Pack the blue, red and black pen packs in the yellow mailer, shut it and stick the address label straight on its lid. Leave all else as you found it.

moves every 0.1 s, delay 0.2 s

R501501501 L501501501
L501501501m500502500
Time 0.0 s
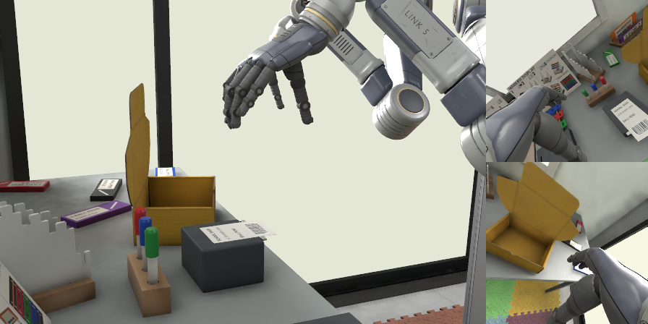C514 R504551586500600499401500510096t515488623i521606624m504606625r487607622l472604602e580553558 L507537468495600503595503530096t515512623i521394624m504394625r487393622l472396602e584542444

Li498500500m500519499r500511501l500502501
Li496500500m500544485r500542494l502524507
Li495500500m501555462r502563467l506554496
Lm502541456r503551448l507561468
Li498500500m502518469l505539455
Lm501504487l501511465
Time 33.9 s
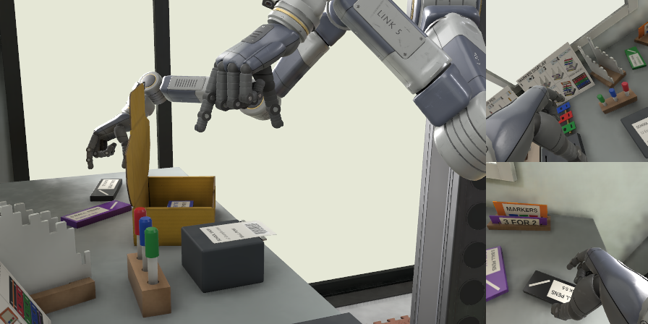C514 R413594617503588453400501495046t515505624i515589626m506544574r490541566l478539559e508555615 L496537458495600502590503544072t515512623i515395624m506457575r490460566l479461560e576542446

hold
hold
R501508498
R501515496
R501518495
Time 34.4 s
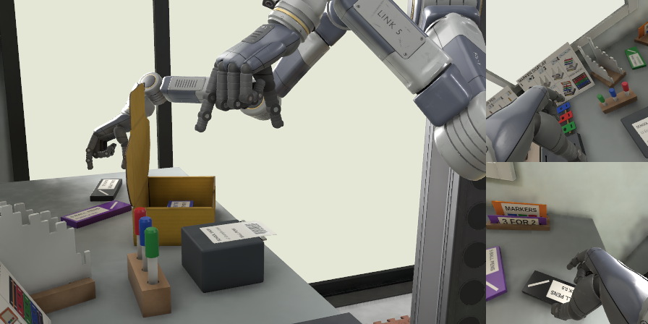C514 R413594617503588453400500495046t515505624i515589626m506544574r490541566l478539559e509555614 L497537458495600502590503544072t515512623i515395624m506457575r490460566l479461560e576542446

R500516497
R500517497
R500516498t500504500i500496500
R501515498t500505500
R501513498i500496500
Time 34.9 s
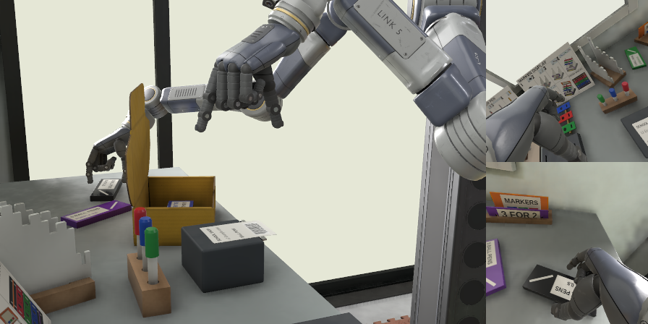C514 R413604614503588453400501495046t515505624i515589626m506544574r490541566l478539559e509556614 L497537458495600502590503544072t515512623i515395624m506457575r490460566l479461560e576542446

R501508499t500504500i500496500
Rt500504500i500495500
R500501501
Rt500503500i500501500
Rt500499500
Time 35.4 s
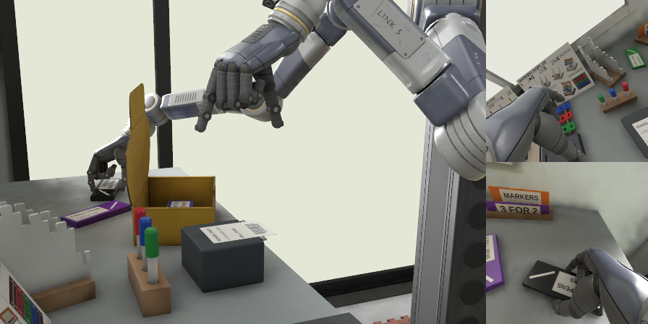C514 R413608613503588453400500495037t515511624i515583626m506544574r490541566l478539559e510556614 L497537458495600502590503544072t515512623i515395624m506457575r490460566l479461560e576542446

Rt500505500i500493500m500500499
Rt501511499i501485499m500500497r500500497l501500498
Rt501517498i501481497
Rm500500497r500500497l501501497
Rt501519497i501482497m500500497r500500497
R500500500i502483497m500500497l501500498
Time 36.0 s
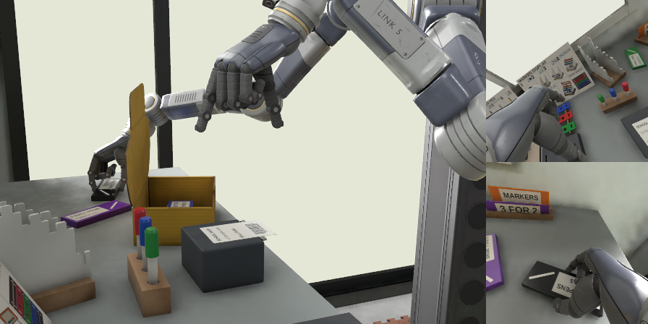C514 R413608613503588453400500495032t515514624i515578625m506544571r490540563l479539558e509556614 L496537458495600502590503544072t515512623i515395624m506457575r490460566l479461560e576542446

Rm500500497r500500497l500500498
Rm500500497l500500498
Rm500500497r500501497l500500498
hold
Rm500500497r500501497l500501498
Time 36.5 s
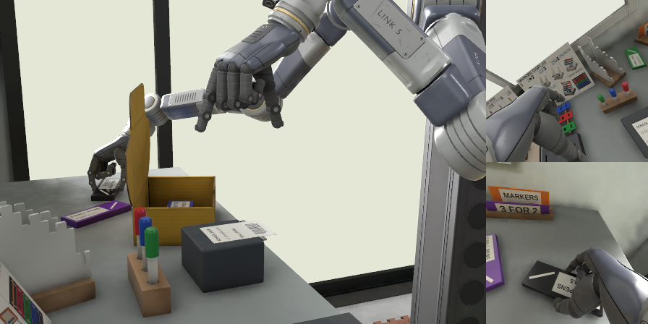C514 R413608613503588453400500495032t515514624i515578625m506544567r490540560l479540554e509556614 L497537458495600502590503544072t515512623i515395624m506457575r490460566l479461560e576542446

hold
R501499501 L500501502t500496501i500504501
R502491502m500501499r499501499l500501499 L495504507502501501500t500488501i500511501
R505483504500499500500 L489508513504502501500i500512501
R517480508 L483513519508503502500t500487500i500513500
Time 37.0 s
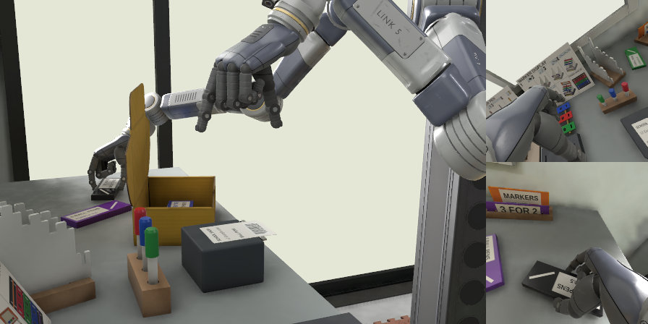C514 R413607614503588453400500495032t515514624i515578625m506544563r490542557l478541552e510556614 L496537458495600502590503544068t515510624i515397625m506457575r490460566l479461560e576542446

R531480513500500500500 L479515523513505503500t500488500i500513500
R542482516 L477515524516506504500t500486500i500512500
R548484516 L477515525516507504500t500487500i500512500m500500499r500500499l500500499
R550486515 L477516525516507504500t500498500i500503500e489508509
R550486512 L476517525516506504500t500493500i500508500
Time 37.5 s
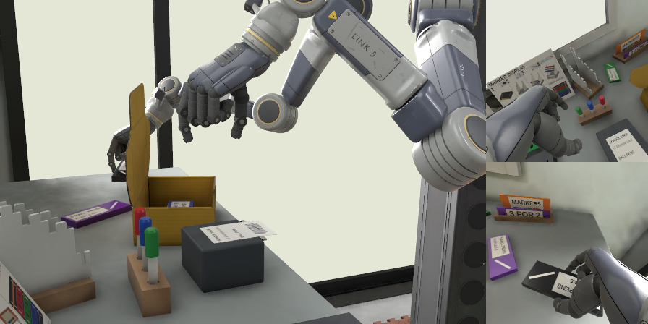C514 R428596619502589454400500495032t515514624i515578625m506545563r490542556l478542551e519563612 L485544470492597524593499537037t515489624i516419625m506457575r490460566l479461560e571548451

R549485506499500500500 L476517525516506504500t500501500i500498500
R547485498 L477517525516507504500m500500501r500500501
R541485484499500499500 L477517525516506504500t500502500
R533485471 L477518525516506504500
R524485460 L476518525516506504500
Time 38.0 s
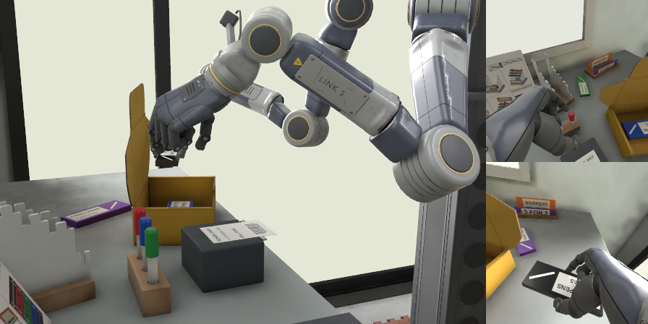C514 R453587622501589454400499496032t515514624i515578625m506545563r490542556l478542551e537572610 L472552485491584553597496523032t515485624i515421625m506457574r490460566l479461559e567555459

R518487454500500500500 L476518525516506504500
R514490450 L476518526516506504500
R511492448 L477518527516506504500e485500508
R508495448499500500500 L478518527515506504500
R506497448 L480517526513505504500
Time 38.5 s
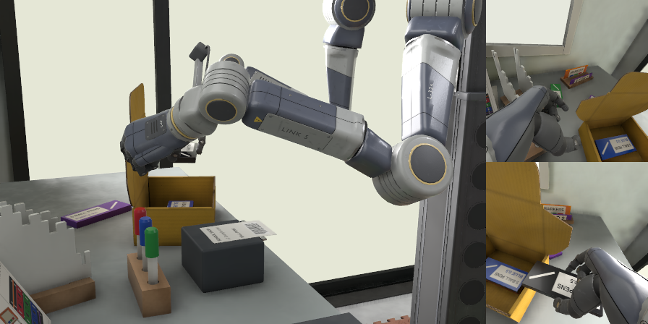C514 R464580598502589454400500496032t515514624i515578625m506545563r490542556l478542551e554575608 L458561501494564577599497510032t515486624i516421625m506456575r490460566l479461559e560560467

R505499447 L484514523508503503500
R504501447 L489510517503501501500
R503503448499501500500 L496505509
R503505451
R503507463 L501501500
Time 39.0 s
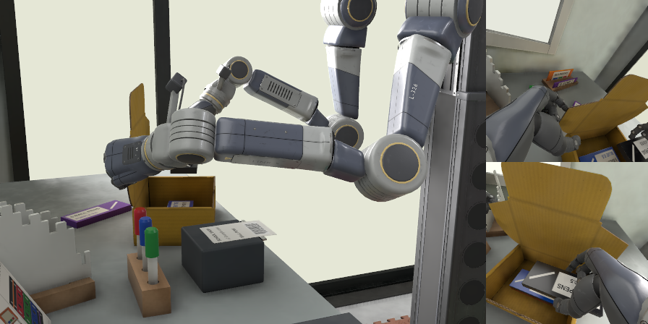C514 R467579569502588453400500496032t515514624i515578625m506545563r490542556l478542551e559575609 L449568513498550586600500503032t515486624i516421625m506456575r490460566l479461559e554560473

R502508477
R501507490
L501500501
L501500501
hold
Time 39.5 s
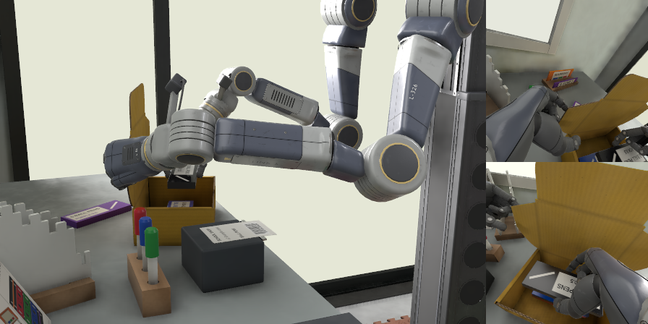C514 R467582554502588453400500497032t515514624i515578625m506545563r490542556l478542551e557575609 L449568513497550586600500503032t515486624i516421625m506456575r490460566l479461559e553560473

hold
hold
hold
L501501501
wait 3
R497509500
R493519500
R493526500
R495528500
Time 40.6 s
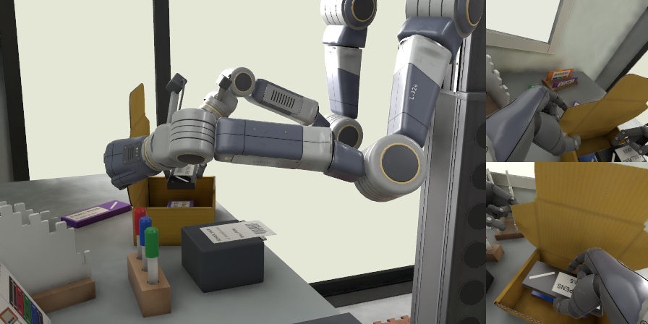C514 R467583554502588453400500497032t515514624i515578625m506545563r490542556l478542551e557575609 L450568513497550586600500503032t515486624i516421625m506456575r490460566l479461559e554561473

R498525501
R500520501
R501516501
R501513500t500514498i501487498r500501500
R501508500t500505500i500496500r500501500
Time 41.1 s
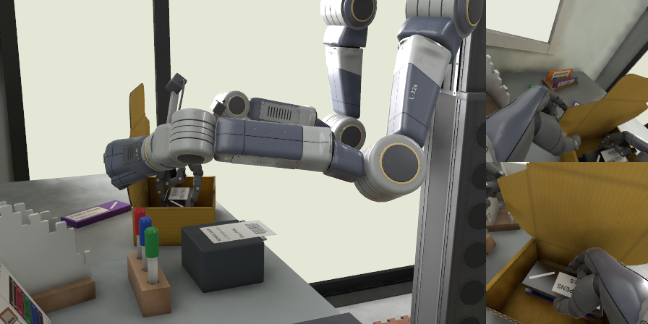C514 R464595554502588453400500497032t515514624i515578625m506545563r490542556l478542551e559575610 L449568513497550586600500503032t515486624i516421625m506456575r490460566l479461559e554561473

Rt500499500i500501500r500499500
Rt500498500i500502500r500499500
Rt500497500i500503500
Rt500496500i500503500
Rt500495500i500504500m500499505r500500503l501498502
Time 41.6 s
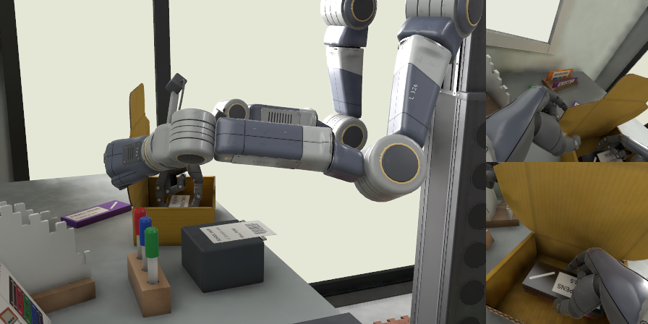C514 R464600554502588453400500497035t514512624i515581625m506545563r490542556l478542551e560575610 L449568513497550586600500503032t515486624i516421625m506456575r490460566l479461559e554561473

Rt500497500m500498507r500499504l500499503
Rt501499500m500498508r500499507l501498506
Rm500500506
Rm500501504r500500504l500500503
Rr500500502l500500502
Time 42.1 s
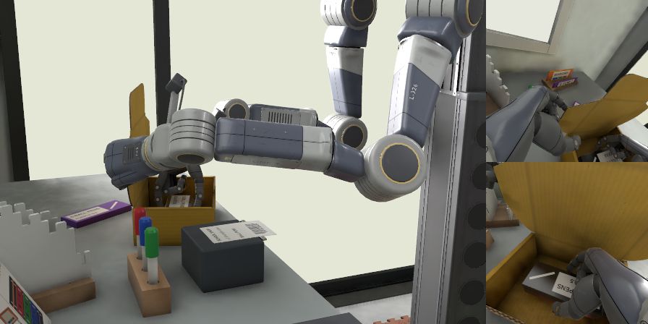C514 R464600554502588453400500497041t515508624i515586625m506543569r490541560l478540555e560575610 L449568513497550586600500503032t515486624i516421625m506456575r490460566l479461559e554561473

Rm500500502r500500502l500500502
Rm500500501
hold
R500499501t500503500i501496500
R501491501t500504500i501495500
R501482504500500501500i500495500
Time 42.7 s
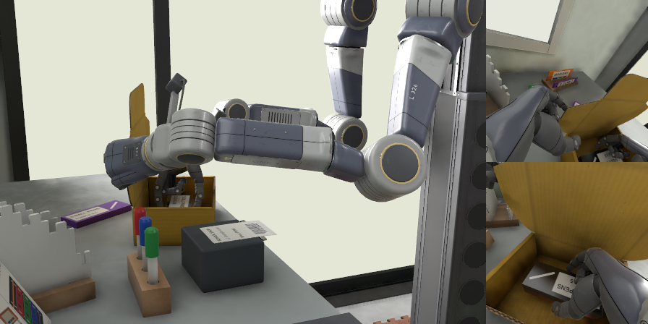C514 R464600554502588453400500497041t515508624i515586625m506543574r490541566l478539559e560575610 L449568513497550586600500503032t515486624i516421625m506456575r490460566l479461559e554561473

R504476514499497503500t500504500i500497500
R508473526498494506500t500501500
R512476538498492507500t500507499i500492499m500500499r500500499l501500499
R513481545498492508500t500501500i500498500m500501500r500500501l501500500
R513488547497492508500t500508499i500493499m500500499r500500499l501500499
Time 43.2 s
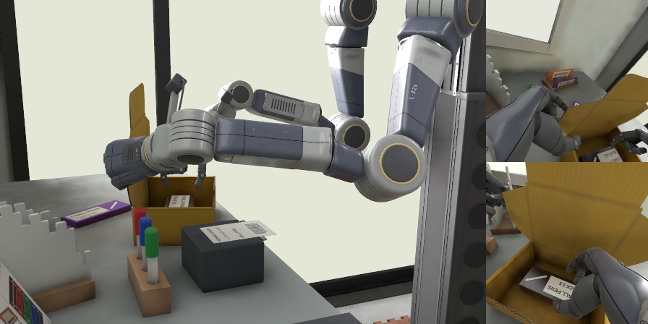C514 R466589560499588452400495493034t515513624i515580625m506543574r490541566l478539559e562575611 L449568513497550586600500503032t515486624i516421625m506456575r490460566l479461559e554561473

R512495544497492508500t500498500i500504500m500500501r500500501l500500501
R510503533498494506500t500498500
R506508520499496503500i500505501
R503507509500498501500
R501503503
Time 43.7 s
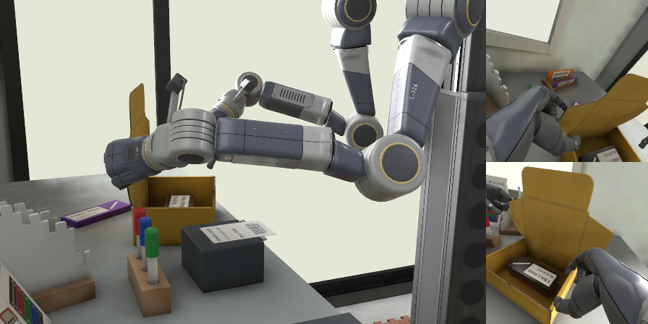C514 R472584584494585448404481480031t515515624i515578625m506544574r490541566l479539560e572574612 L450568513497550586600500503032t515486624i516421625m506456575r490460566l479461559e554561473

hold
hold
R501508500
R500515500
R500513498
R501507497 L502501500
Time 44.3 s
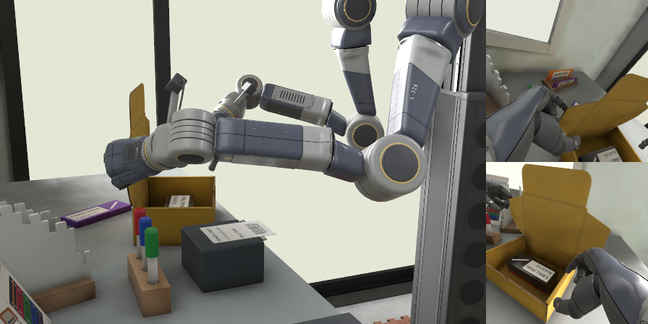C514 R473586585494585448404480479032t515514624i515579626m506544575r490541566l479539560e573574612 L449568513497550586600500503032t515486624i516421625m506456575r490460566l479461559e553561473

R501507497 L511502500500499500500
R501508498 L522502502500498500500
R501506499 L528504505501495500500
R502505500 L529506508500493500500
Ri499499500 L527507514500492500500
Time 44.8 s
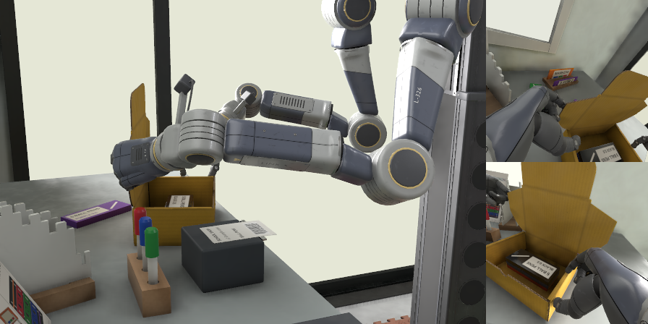C514 R472590584493585447404480479032t515514624i516579626m506544575r490541566l479539560e575574612 L454568513496550586600500505033t515486624i515420625m506456575r490460566l479461559e558563474

L524507520500491500500i499502500
L517506525500491500500i499503500
Ri499499500 L511505532500493500500
L504505536500494500500i500508500
Rt503502501 L498504534500494500500
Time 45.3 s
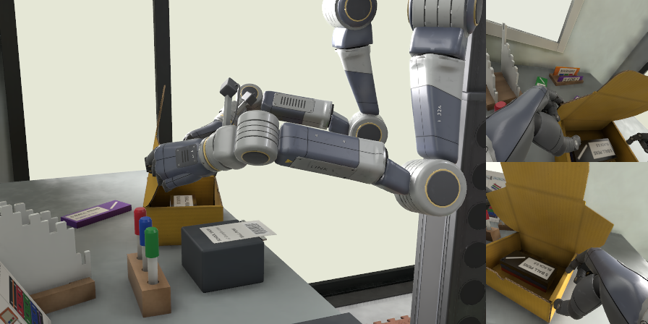C514 R472590584493585448404479479033t513513624i514579625m506544575r490541566l479539560e575574612 L466570520481550584597500522035t515486624i515416625m506457574r490460566l479461559e576573491

L495504531501495500500i502508500
L495505523501497499500
Rt500501500i501499500 L500503503500501499500i502505500
Rt499500500 L507500484500505500500e498499490
L514499473500507500500i501501501
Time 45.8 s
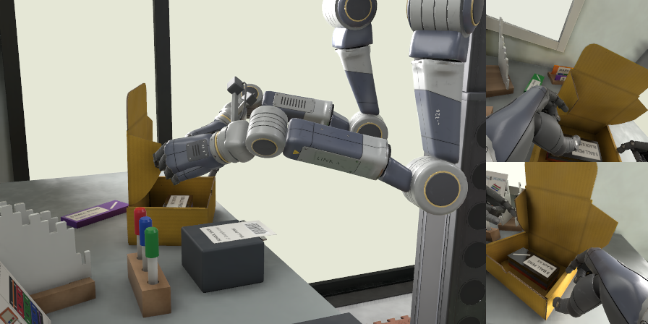C514 R472590584493585447404479479032t516515625i514580625m506544575r490541566l479539560e575574613 L465572535471550582594500533031t515486624i515423625m506457575r490460566l479461559e579575499

R502502499 L519500471500507500500i500499501
R501494502 L523502478500505500500i499496500
R499485506 L524503486
R494481513496501498500 L516504494498502501500i499497499
R488483521491502495500 L507505499495504502500
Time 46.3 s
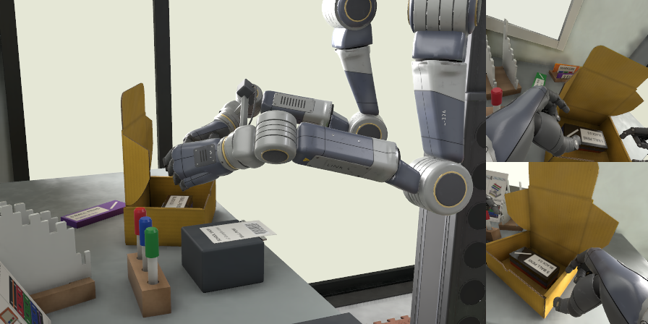C514 R472590584494585448404480479031t515515625i515579625m506544575r490541566l479539560e575574612 L473572523479550584597500524031t515485624i516424626m506457575r490460566l479461559e582575501

R481484527488503493500i500501500 L502508501491506503500i500499500
R476484532486504492500 L499509502487508504500
R474485533485504492500 L499510503485509505500
R473485529485504492500 L499510503485510505500
R470485517486504493500e449489498 L499510503484510505500
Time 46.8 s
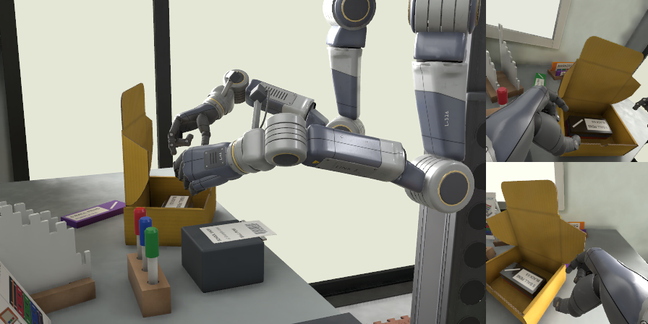C514 R464579596498575434402486486031t515515625i515579625m506544575r490541566l479539560e557575608 L477575522484560579599507515032t515485624i515421625m506457575r490460566l479461559e583575502

R468486504487503493500 L499511503484510505500
R474488490488503494500 L498511502485510505500
R483490482490503495500 L497512501486509505500
R493492479494502497500 L497512502490506504500
R500494481 L497511501494504502500
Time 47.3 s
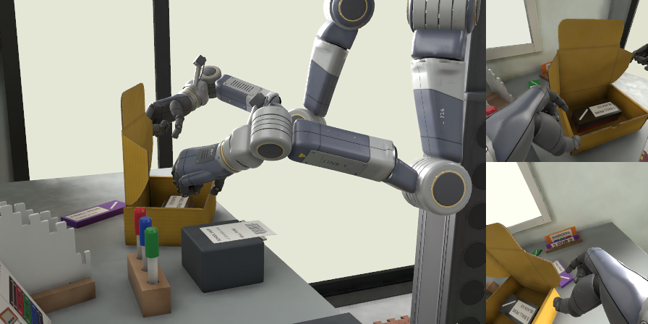C514 R449571602503555417400497495031t515515625i515579625m506544575r490541566l479539560e535571607 L476581523490579561598517493032t515485624i515421625m506456575r490460566l479461559e579574496

R502497489499501500500 L498507500497502501500
hold
R501501500500500500500
R501501500
L500501500
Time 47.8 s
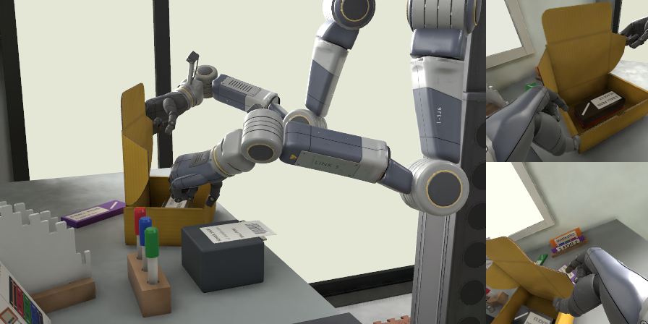C514 R447567594503550413400500497031t515515625i515579625m506544575r490541566l479539560e536571606 L474585523491585552597520484032t515485624i515421625m506456575r490460566l479461559e578573493

L494504498500503500500
L488507496500507500500e481491471
L489509496500506500500e483491474
L493510497500504500500
L498508501
R502501501500501500500 L500505504
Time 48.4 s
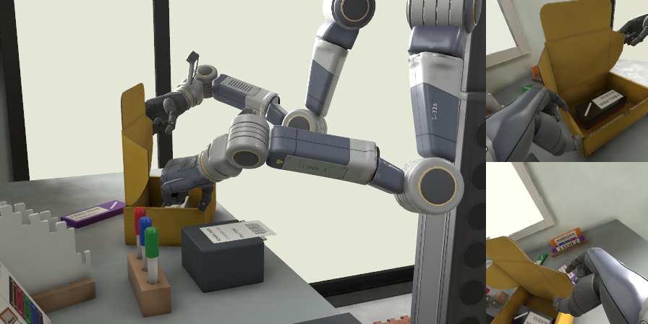C514 R447568594503550414400500497031t515515625i515579625m506544575r490541566l479539560e536571606 L470588522495585552595519477032t515485624i515421625m506456575r490460566l479461559e573571485

R506501501500504500500 L501506504
R512501502500507500500 L501508502
R519502501500507500500
R523503499500507500500
R526505495500507500500
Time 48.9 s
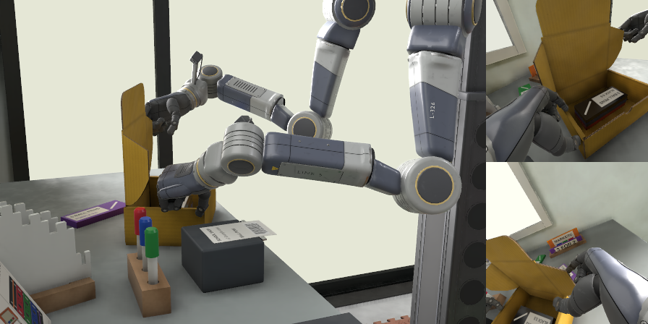C514 R449567594498550414400500503031t515515625i515579625m506544575r490541566l479539560e541572605 L470590523495585553595520476032t515485624i516421625m506456575r490460566l479461559e572571485

R528507491499507500500i500499500
R526508485499508500500
R523507480500509500500i500497500 Li498501500
R517506475500509500500 Lt503500500
R510505470500508500500i500495500 L501506501500500499500t504500500
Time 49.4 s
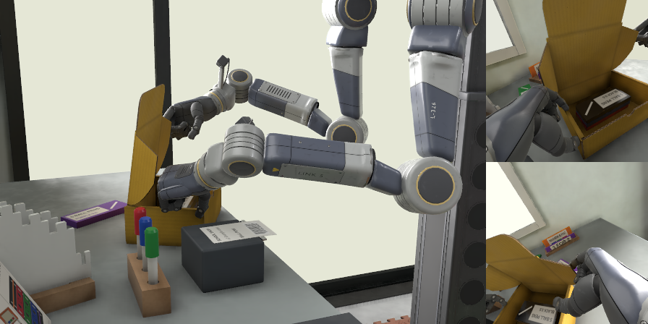C514 R462570591485550415401500517032t515515625i515582625m506544575r490541566l479539560e565575609 L470590523495585553595521476033t512486624i516420625m506456575r490460566l479461559e572571485

R502504466499506500500i500493500 Lt505499500
R496503467499506500500i501492500
R494504471500505500500 Lt505498501
R495504478500503500500i502492500
R498501495500500500500 L502506502t501499500
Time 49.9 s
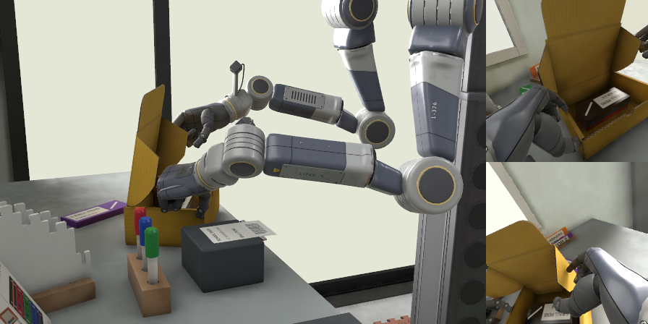C514 R465571577471550418406500533033t515515625i514583625m506544574r490541566l479539560e579572617 L469590522494585553595522476034t513487624i514421625m506456575r490460566l479461559e572571485

R504500511500497500500 Lt499500500i500502501
R510500522500495500500i500499500 Lt498500500
R514500525500494500500i500501500
R517501522500494500500
R520502517500496500500i500502500
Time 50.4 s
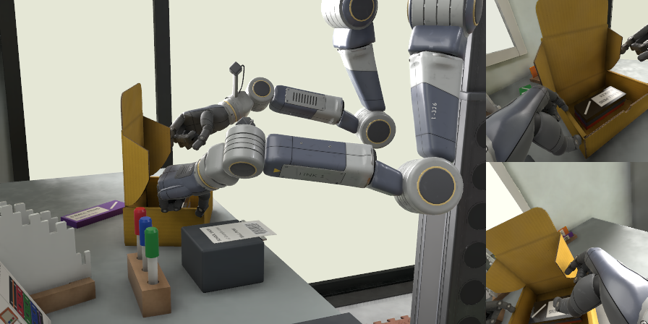C514 R466571577472550418405500532030t515515625i515575625m506544574r490541566l479539560e580572617 L470590523494584553595522476033t516485625i515420626m506456575r490460566l479461559e572571486

R520503511i500503500
R516503507500499500500 Li500503500
R509502504 Li500503499
hold
Li500504499
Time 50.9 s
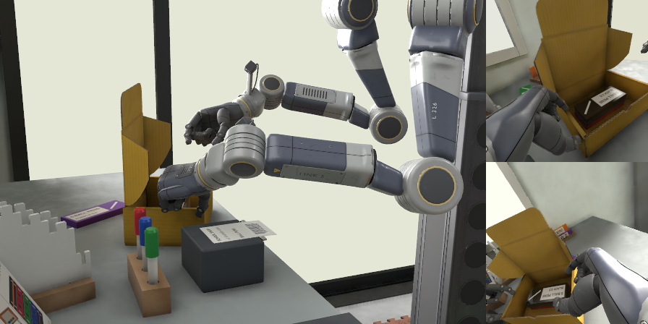C514 R476572585477550417404500527031t515515625i515578625m506544575r490541566l479539560e589569619 L470590523494584553595522476033t515485625i515420626m506456575r490460566l479461559e572571486

hold
L502504502
R502504500502497501500 L504494503
R503507499504494502500 L506482506498500498500i500504500
R504510498507491503500 L508467515496500498500i500500501
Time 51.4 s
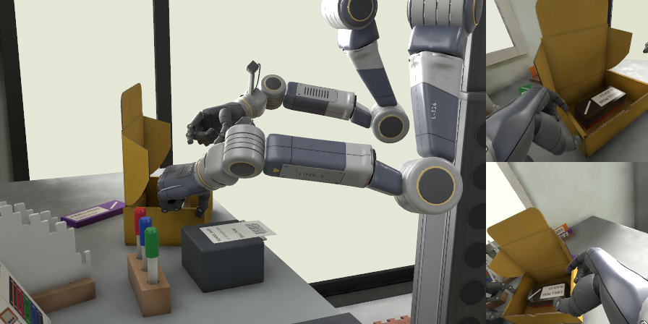C514 R476572585477550417404500526031t515515625i515579625m506544575r490541566l479539560e589569619 L470590523494584553595521476033t515485625i515420625m506456575r490460566l479461559e572571486

R505511498510489504500 L509458526494499497500i500498501
R505511498511487504500 L506455532493499497500i500498500
R505512497511486504500 L500456534492499497500
R505513497512487504500 L492457533492499497500
R505513497512487504500 L485458533493499497500e431460485
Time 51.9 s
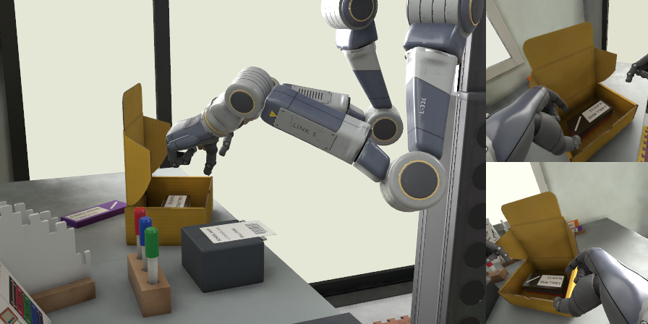C514 R479577584490563423401491506031t515515625i515579625m506544575r490541566l479539560e586570618 L473570535498590544596514475032t515485625i515421625m506456575r490460566l479461559e565569482

R504512498510488503500 L481458532493499497500
R504511498507491503500 L480458532493499497500
R503514499504495502500 L480457533493499497500
R503517499502498501500 L481458533493499497500
R502517500 L483462529495499498500
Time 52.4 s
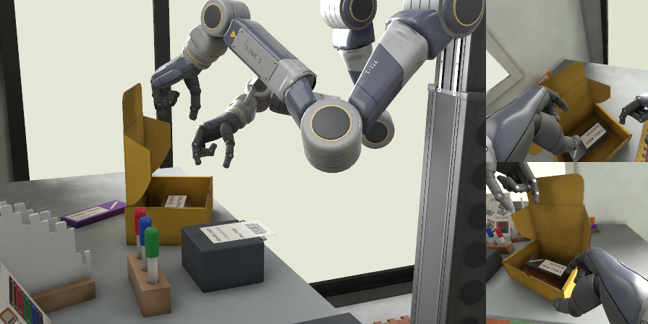C514 R481584583500575434402486483031t515515625i515579625m506544575r490541566l479539560e581572617 L464547552503595531597505475032t515485625i515421625m506456575r490460566l479461559e532549478

R501515500 L483468524497499499500
R501509500 L479480514e480467517
L474493506
R501504499i499500500 L473504500
L478511499500500501500
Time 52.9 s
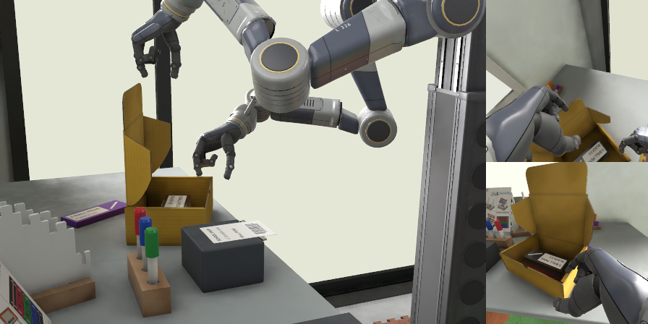C514 R481590584500576435403485482031t515515625i516579625m506544575r490541566l479539560e582571618 L453530564506597524597500477032t515485625i515421625m506456575r490460566l479461559e513527491

L488520499
Ri498501500 L499526500
L511520499
L521510498
L527504498
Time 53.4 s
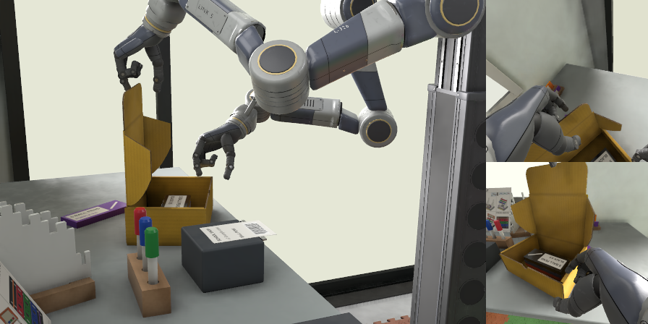C514 R481590583500576435403485482031t515515625i516579625m506544575r490541566l479539560e582571618 L446539565506597524597500476032t515485625i515421625m506456575r490460566l479461559e513528494

L531503499e505505490
L532504499501500499500e506505490
Ri498502501 L532506499
L531510499502500499500
L529514499504500499500
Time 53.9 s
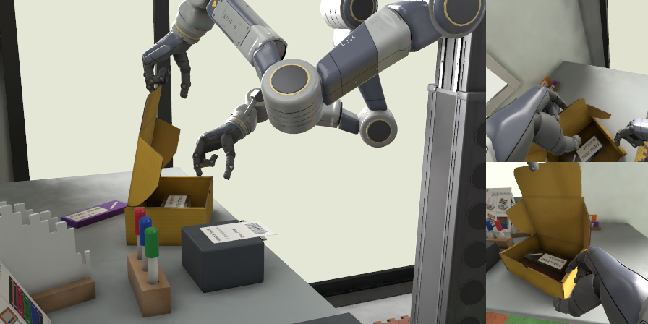C514 R481590583500576435403485482031t515515625i515579625m506544575r490541566l479539560e582571618 L461541564505597525597500477033t515485625i515419625m506456575r490460566l479461559e518535488

L525520498506500498500
L521525498507501497500i501504500
L513531498508501497500
L506535499508501497500i501505501e523521495
Ri499502499 L498534499507500496500i500504501
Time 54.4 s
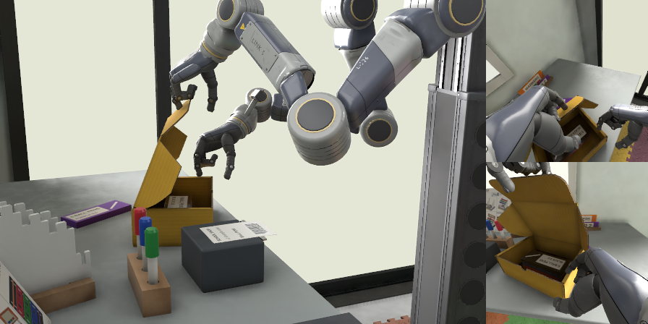C514 R481590583500576435403485482031t515515625i515579626m506544575r490541566l479539560e582571618 L474549563507594535597501477033t515485625i515418625m506456575r490460566l479461559e528548484

L493526499506500497500
L496506501501500498500i499502500
L498486501495500500500i499499500
L492474502492500501500i499498500
L483470501493500501500i499497500
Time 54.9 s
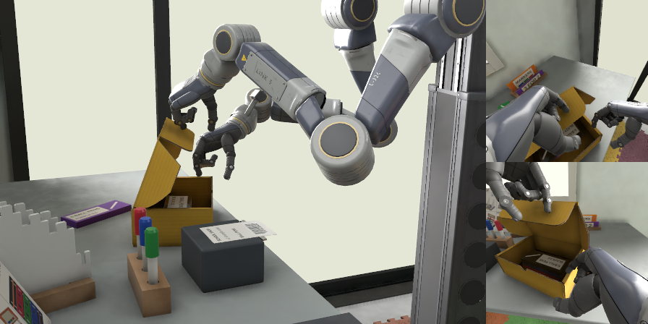C514 R481590583500576435403485482031t515515625i515579625m506544575r490541566l479539560e582571618 L473557563510590542597501477030t515485625i516425626m506456575r490460566l479461559e537556483

L479471501495500501500
L479476500t500502500i499496500
Ri499502501 L487485494500501502500t500505500i500494500
L495493485502502504500e501495489
L500498477504504509500e515508480
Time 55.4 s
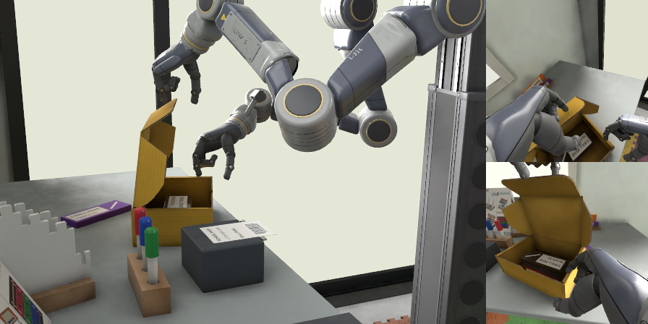C514 R481590583500576435403485482031t515515625i515579625m506544575r490541566l479539560e582571618 L464543563508594534597500477033t515486625i514420626m506456575r490460566l479461559e523542486

L501501471506506514500
L501504469507507516500
Ri499500500 L501504468507507516500
R501504500 L501504468507507516500
R501503500 L501505468507507517500
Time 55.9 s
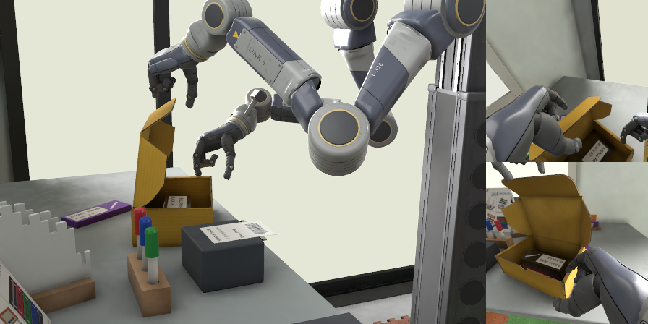C514 R481590583500576435403485482032t515515625i515580626m506544575r490541566l479539560e582571618 L462542550492590543592524468039t515490625i515416626m506456575r490460566l479461559e534550477

R501496502 L500506468507507517500
R499487506500499499500i499499499 L499506467507508516500
R494481517499497501500 L497506468507508516500
R488479528498496503500i501499500 L494505469507507517500
R480478530497495504500 L492505471506507517500
